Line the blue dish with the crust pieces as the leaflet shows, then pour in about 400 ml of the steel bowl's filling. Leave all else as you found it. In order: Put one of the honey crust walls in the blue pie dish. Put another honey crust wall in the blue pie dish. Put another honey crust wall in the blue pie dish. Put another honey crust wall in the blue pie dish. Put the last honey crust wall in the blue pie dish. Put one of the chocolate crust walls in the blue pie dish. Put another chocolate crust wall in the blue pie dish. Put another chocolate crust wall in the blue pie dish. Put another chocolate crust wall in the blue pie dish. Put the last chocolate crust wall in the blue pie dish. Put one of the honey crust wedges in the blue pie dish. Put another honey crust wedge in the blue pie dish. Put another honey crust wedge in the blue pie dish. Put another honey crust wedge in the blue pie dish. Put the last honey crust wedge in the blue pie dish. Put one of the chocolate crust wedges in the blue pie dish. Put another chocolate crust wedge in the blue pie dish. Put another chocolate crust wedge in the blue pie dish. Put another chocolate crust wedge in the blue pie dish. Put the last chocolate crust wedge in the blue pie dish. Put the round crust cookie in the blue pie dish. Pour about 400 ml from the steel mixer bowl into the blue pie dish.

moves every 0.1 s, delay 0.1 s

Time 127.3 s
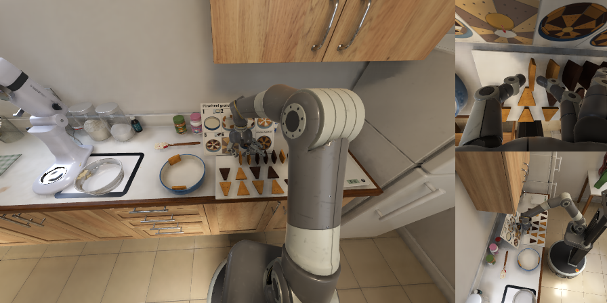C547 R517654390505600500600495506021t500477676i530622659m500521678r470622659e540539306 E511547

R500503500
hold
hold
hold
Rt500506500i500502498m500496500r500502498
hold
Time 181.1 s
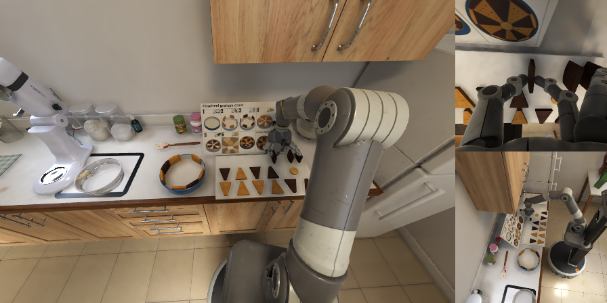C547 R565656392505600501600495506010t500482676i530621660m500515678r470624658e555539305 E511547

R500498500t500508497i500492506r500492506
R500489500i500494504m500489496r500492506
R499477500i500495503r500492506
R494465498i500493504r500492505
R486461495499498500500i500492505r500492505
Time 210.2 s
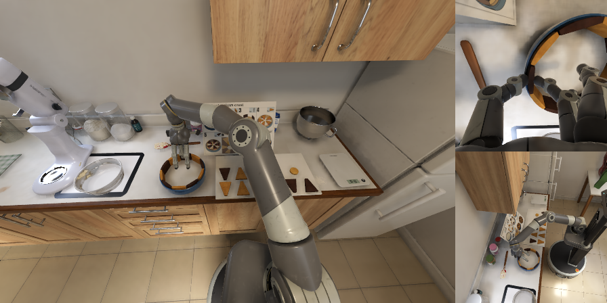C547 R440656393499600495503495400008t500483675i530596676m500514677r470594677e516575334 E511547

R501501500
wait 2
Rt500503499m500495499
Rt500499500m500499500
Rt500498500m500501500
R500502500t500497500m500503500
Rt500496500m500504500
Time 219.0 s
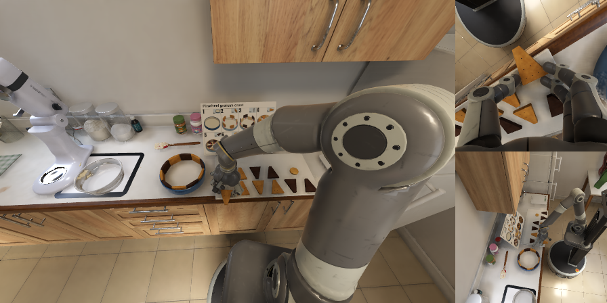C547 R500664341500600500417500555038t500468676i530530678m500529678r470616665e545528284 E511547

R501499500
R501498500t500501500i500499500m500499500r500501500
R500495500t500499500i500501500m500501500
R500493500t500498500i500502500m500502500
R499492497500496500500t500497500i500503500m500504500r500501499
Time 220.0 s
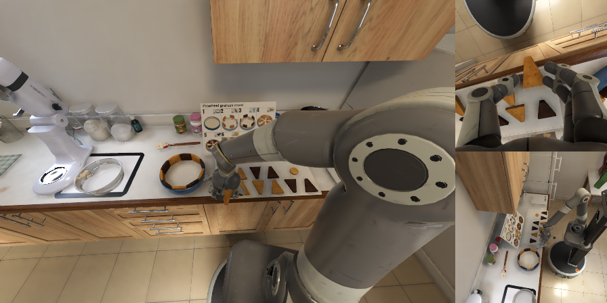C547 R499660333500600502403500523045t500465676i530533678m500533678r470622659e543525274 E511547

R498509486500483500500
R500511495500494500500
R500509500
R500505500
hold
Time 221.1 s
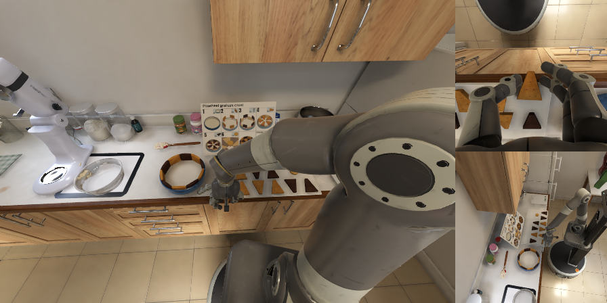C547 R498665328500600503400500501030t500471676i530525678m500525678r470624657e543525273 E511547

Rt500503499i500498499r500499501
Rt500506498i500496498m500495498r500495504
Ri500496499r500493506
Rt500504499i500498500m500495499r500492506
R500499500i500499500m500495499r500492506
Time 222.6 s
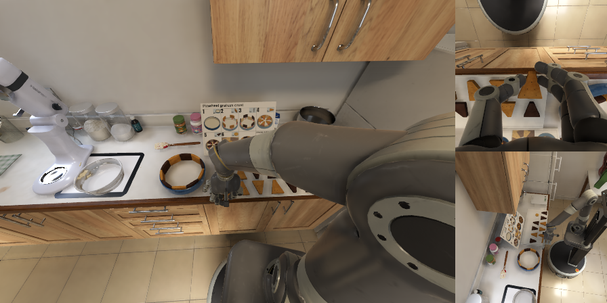C547 R498655328500600503400500502021t500478675i530515676m500523678r470596675e539523261 E511547

Rr500508496
hold
Rt500507498r500508496
Rr500508496
Rr500508495
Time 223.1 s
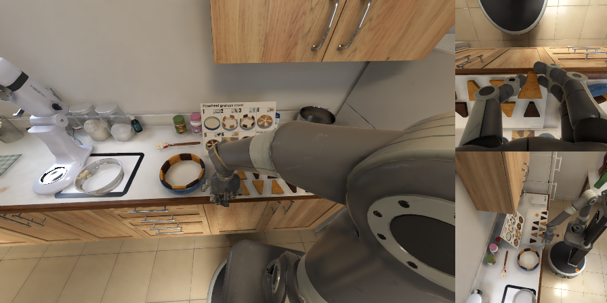C547 R498655328500600503400500502021t500478675i530513675m500523678r470603672e539523261 E511547

Rr500508495
Rr500508495
Rm500488496r500508495
hold
hold
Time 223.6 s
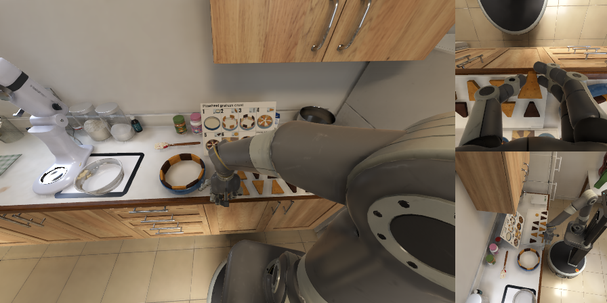C547 R498655328500600503400500502021t500478675i530513675m500523678r470616664e539523261 E511547

R497490503500502500500
R492482507500505501500
R482486515500512501500
R473494524499519501500
R466499531499524501500
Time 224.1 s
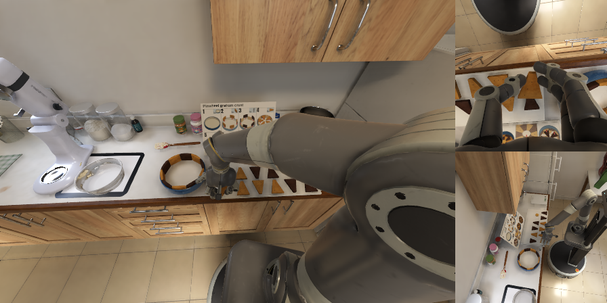C547 R492649333500600503401499515021t500478675i530513675m500523678r470617663e540523264 E511547

R461500533500527501500
R459500533500528502500e497518553
R459500534501528502500e490519545
R460500535501528502500
R459499533501527502500
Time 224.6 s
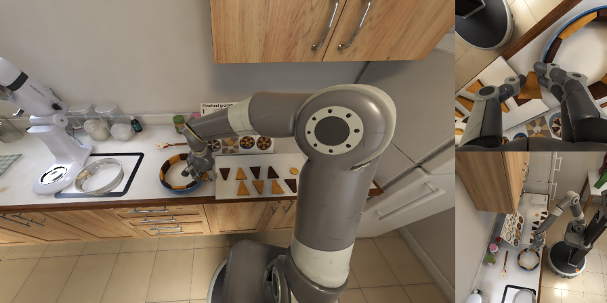C547 R471649351499600502422498563021t500478675i530513675m500523678r470617663e540532293 E511547

R460499532502527502500
R463500531502526502500
R470502525502520502500
R479505518502514501500
R488505510502508501500
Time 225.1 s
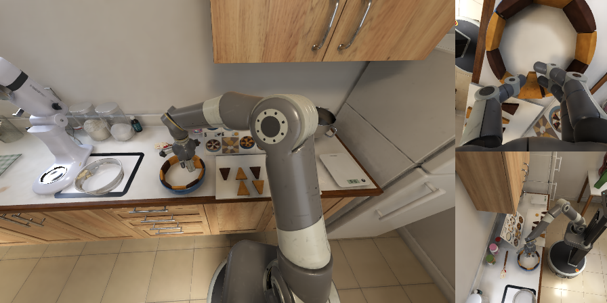C547 R451650368499600504459496591021t500478675i530513675m500523678r470617663e527543309 E511547

R496504504501503501500
R500502501
hold
hold
R500503499503500501500
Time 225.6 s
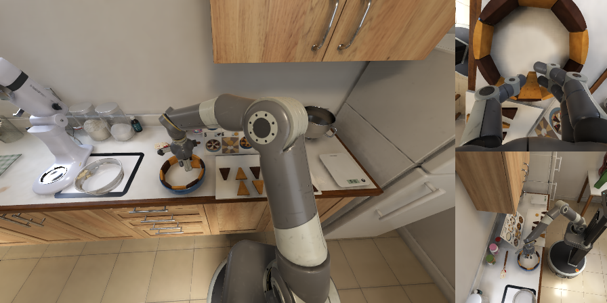C547 R449652370498600505464495593021t500478675i530513675m500523678r470617663e524545311 E511547

R501507499504500501500
R501512499
R501515501501500500500
R503517501
R504516501
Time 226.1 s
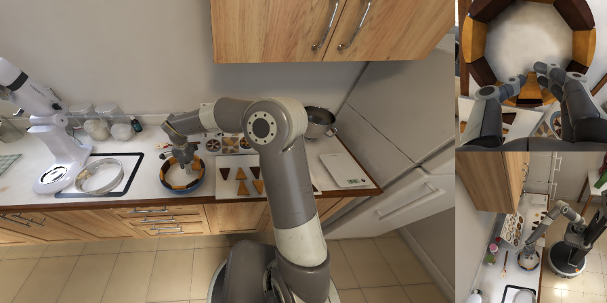C547 R450658370498600509464491593021t500478675i530513675m500523678r470617663e523545311 E511547

R503513501
R503511501
R502507500
R501504500
R501502500
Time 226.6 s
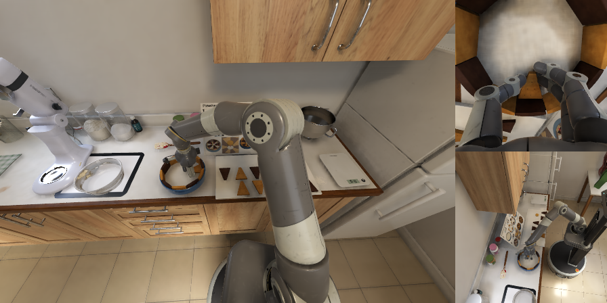C547 R451664370498600509464491593021t500478675i530513675m500523678r470617663e523547313 E511547

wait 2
Rt500505498m500491497r500505496
Rt500502499m500497499r500502499
Rt500499500i500501500m500501500r500499501
Rt500498500i500502500m500502500
Rt500497500i500504500m500503500
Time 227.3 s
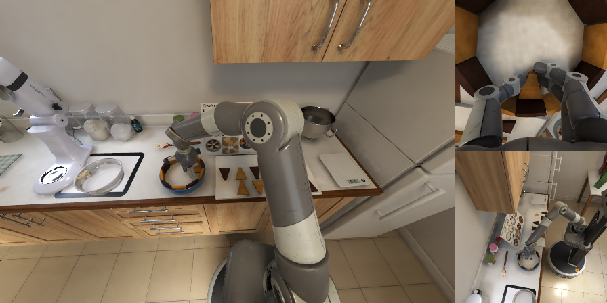C547 R451665370497600509464491593023t500478675i530513675m500524679r470619662e523547314 E511547

Rt500495500i500505500m500504500
Rt500491500i500512501m500506499r500503497
Rt500490500i500512502m500503499r500505496
Rt500491501r500506495
Rt500493501i500505502r500504496
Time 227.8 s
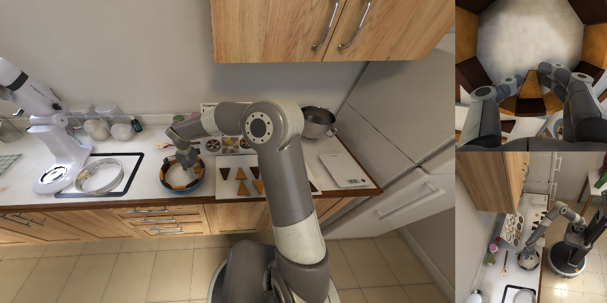C547 R451665370497600509464491593036t500470675i530524676m500530678r470620661e523547313 E511547

R501499500t500495501i500503501r500502498
R501491500r500503497
R501480500500501500500t500499500
R503468498500503500500t500503500
R508464496500508500500t500504500
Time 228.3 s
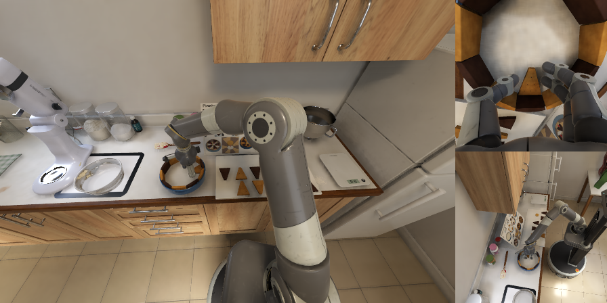C547 R452660370498600509464491593042t500464676i530529678m500529678r470622660e524546312 E511547

R520475490499522500500r500504496
R533489483498535500500e512482477
R539497480498540500500
R539499480498541500500
R538500480498541500500r500503497
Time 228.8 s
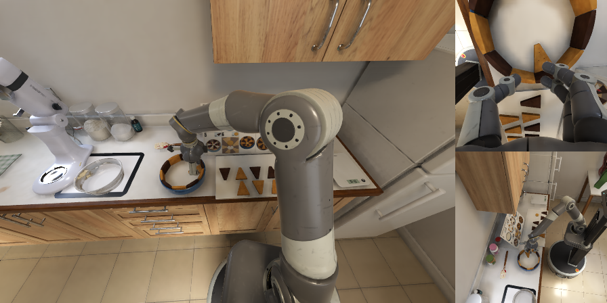C547 R465649363501600508512492599038t500468676i530529678m500529678r470622659e529536299 E511547

R539500480498541500500
R540500480498541501500
R540500480498541501500r500505496
R539500481498541501500
R539500481499541501500r500503497
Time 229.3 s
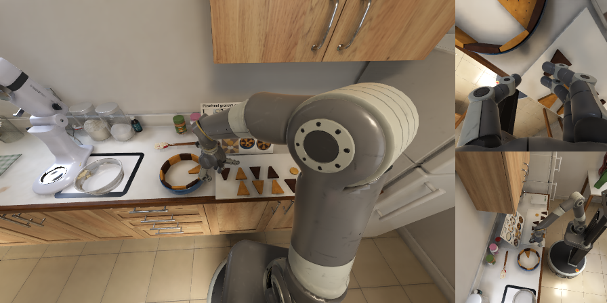C547 R487649352503600503580496560038t500468676i530529678m500529678r470622659e535528283 E511547

R539500480499541501500
R539500480499541501500
R538500480499540501500
R536502482500537501500
R528508486500528500500
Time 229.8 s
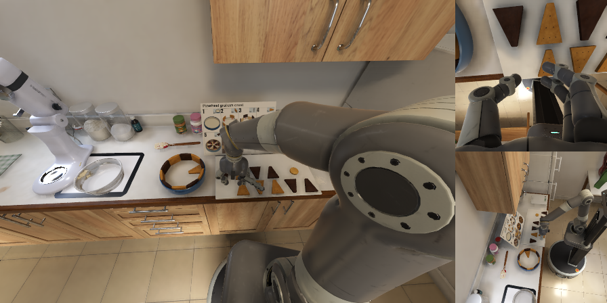C547 R508649341500600500599500484038t500468676i530529678m500529678r470625656e540524266 E511547

R518513491500519500500
R509512496500510500500
R503508498
hold
hold
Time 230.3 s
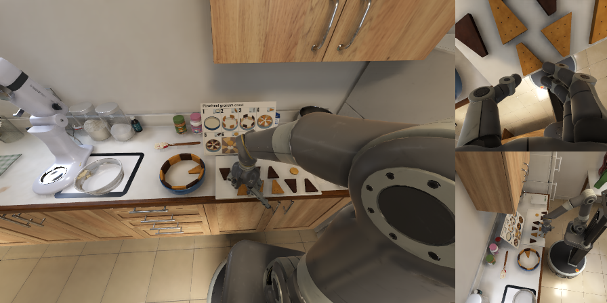C547 R517654336499600500588501453038t500468676i530529678m500529678r470625656e541523263 E511547

hold
hold
R500503501t500492500i500509500m500509500
R500506502t500491500
R500509502
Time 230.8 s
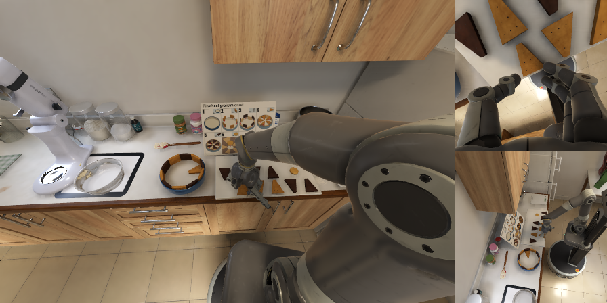C547 R517656337500600500589500453045t500465676i530533678m500533678r470625656e541523264 E511547

R500512501t500496500
R500513501
R500512501500500500500
R500509500
R500506500
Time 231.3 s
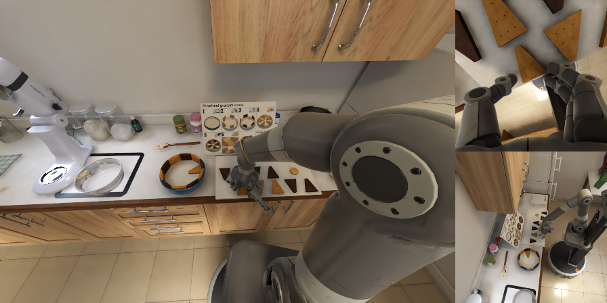C547 R517662337500600500588500453055t500460676i530538678m500538678r470625656e541524270 E511547

R500503500
hold
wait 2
Rt500509500i500491500m500492500
Rt500502500i500499500m500499500r500499501
Rt500503499i500498499m500498500r500495505
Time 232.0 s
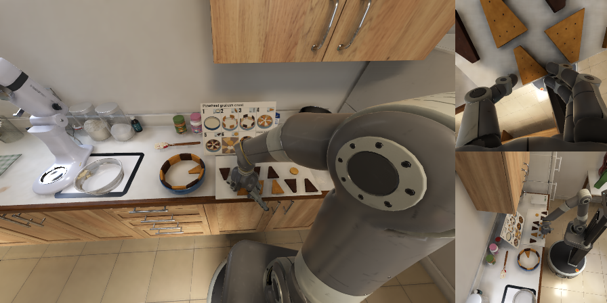C547 R517663337500600500589500453049t500463676i530534678m500535678r470625656e540524271 E511547

Rt500505500i500495500m500496500r500500501
Rt500505500i500495500
hold
Rt500504500i500496500m500496500
Ri500498500m500499500r500500499
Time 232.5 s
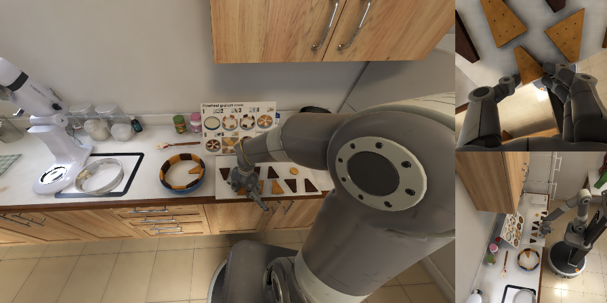C547 R517663337500600500589500453040t500468676i530530678m500531678r470623658e540524271 E511547

R500501499500496500500m500499500r500498502
R500501499500488500500t500503499i500497499m500498500r500496503
R500501499500478500500r500497502
R500501499500469500500
R500501500500464500500r500501499
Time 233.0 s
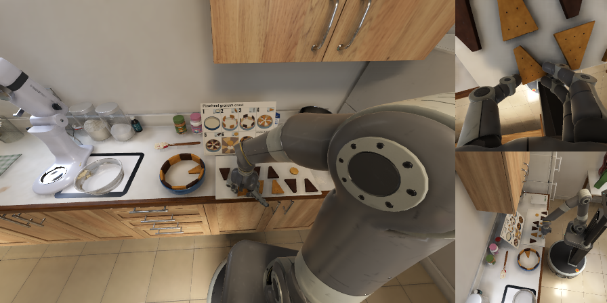C547 R517663337500600500597500477037t500469676i530529678m500529678r470615666e541524271 E511547

R499501502500462500500
R498501504500462500500
R498501505499461500500
R497501506499461500500
R495501507500461500500
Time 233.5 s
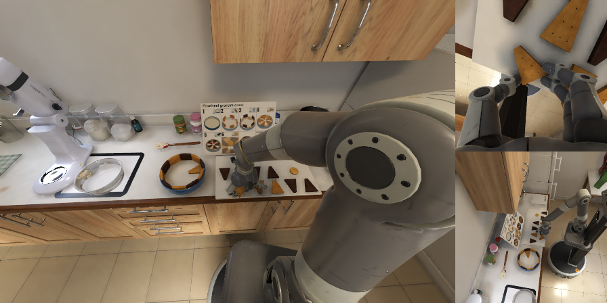C547 R516663339500600500587500549037t500469676i530529678m500529678r470613667e541525273 E511547

R493500508500461500500
R492501508500462500500
R491501508500462500500
R491500507500461500500
R489501505500461500500
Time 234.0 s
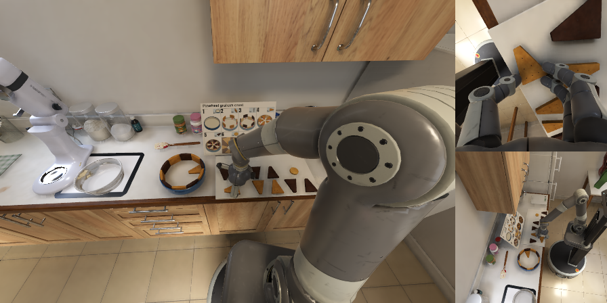C547 R512663343500600500530500595037t500469676i530529678m500529678r470613667e541526277 E511547

R489501503500462500500e505503509
R489501501500462500500
R489501499500461500500
R487501496500461500500
R486501494500463500500
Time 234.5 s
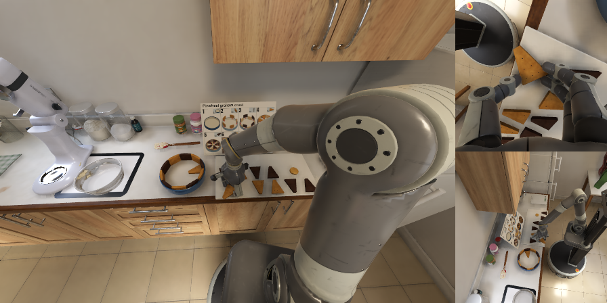C547 R506663344500600500456500590037t500469676i530529678m500529678r470613667e543527281 E511547

R488501494500467500500
R490501494500474500500
R493501495499483500500
R496501497499490500500
hold
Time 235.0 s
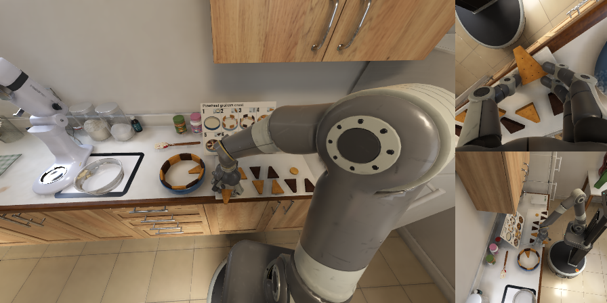C547 R500663341500600500418500557037t500469676i530529678m500529678r470613667e543527282 E511547

R499501499500499500500
R500501499
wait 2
R500500499t500501500i500499500m500499500r500502499
R500499499t500499500i500499500m500499500r500501500
R500496500t500498500i500502500m500502500
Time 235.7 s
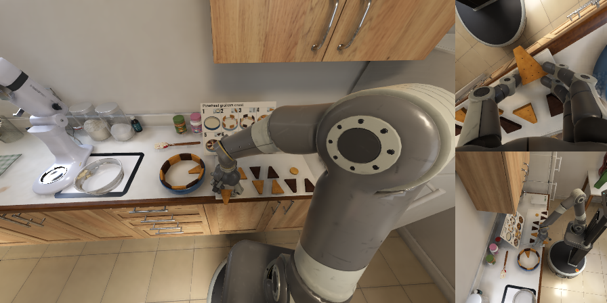C547 R500663341500600500416500555037t500469676i530529678m500529678r470613667e543527282 E511547

R500493500500500500500t500497500i500503500m500503500
R500492497500496500500t500497500m500504500r500501499
R500493492501491500500i500503500r500507495
R498497485501482500500r500509492
R496500478501473500500t500499500
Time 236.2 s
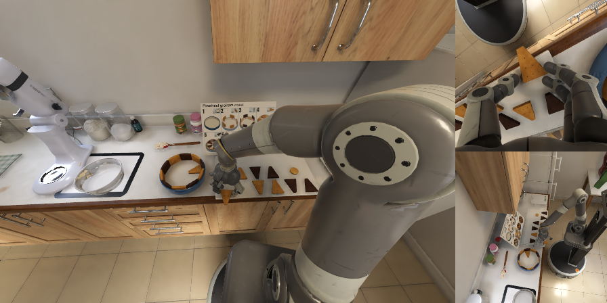C547 R500660339500600500413500549044t500465676i530532678m500533678r470613667e543526278 E511547

R496503476501470499500r500509492
R497505478501473499500r500508493
R498509487501484500500
R499511496500494500500r500503497
R500508500r500503497
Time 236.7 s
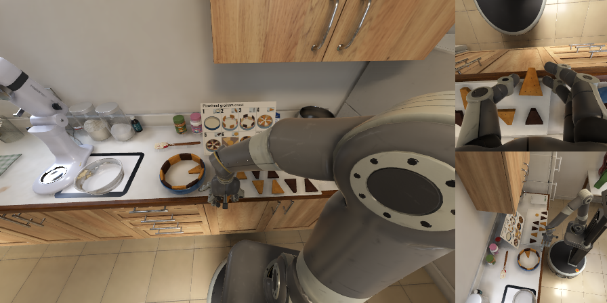C547 R498662329500600503400500505045t500465676i530533678m500533678r470620661e541524270 E511547

R500504500
Rr500503497
R500501500
Rr500503497
hold
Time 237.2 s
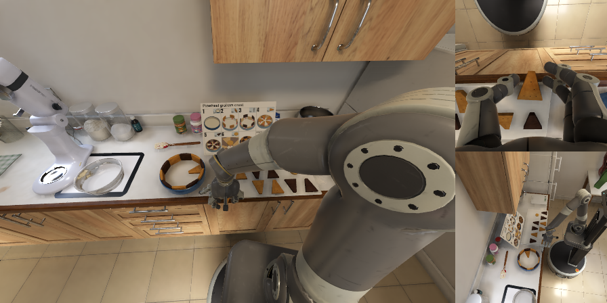C547 R498665328501600503400500503045t500465676i530533678m500533678r470617664e541525273 E511547

Rt500504500i500496500m500496500r500509492
Rt500512500i500488500m500488500r500509492
Rm500488500
Rt500512500i500488500m500488500
Rt500503499i500498499m500497499r500505496
